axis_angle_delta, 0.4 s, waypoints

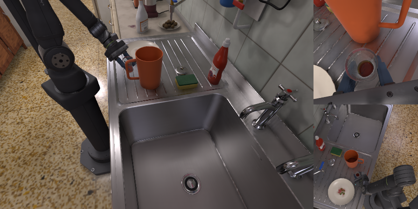R 249 214 317, 76 6 -64, 8 -100 0, 39. Camera 749 -236 802, -38 52 -77, 80 60 1

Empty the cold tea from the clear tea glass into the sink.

position: 0.2 0.6 1.4; rotation: 0.78 -0.32 0.54 0.1; gripper: 0.0
